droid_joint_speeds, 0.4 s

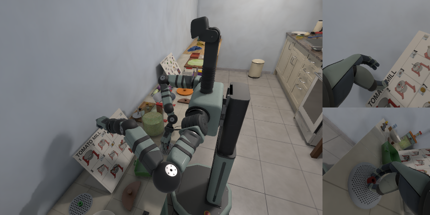R joints 93 5 53 126 21 38 -69, 265 78 777, 1 0 -100, 26 97 0, 16, tips 13 26 104, 20 54 105, 5 54 105, -8 34 50. L joints 150 86 51 123 42 11 -69, 516 311 1093, 49 -14 -86, -83 22 -51, 44, tips 13 -11 104, 20 -68 105, 5 -68 105, -8 -34 55. Torso joints 701. Base. Camera 7 771 1629, 31 -76 -57, -94 -34 -5

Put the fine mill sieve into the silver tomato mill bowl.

[0.06, 0.00, 0.03, 0.04, 0.05, -0.02, 0.08, 0.99, 0.001, 0.003, -0.001, -0.001, -0.003, 0.000, 0.000, 0.000, 0.000, 0.000, 0.001, -0.004, 0.00, 0.00, 0.00, 0.00, 0.00, 0.00, 0.00, 0.45, 0.000, 0.000, 0.000, 0.000, 0.000, 0.000, 0.000, 0.000, 0.000, 0.000, 0.000, 0.000, 0.000, 0.000, 0.000, 0.000]
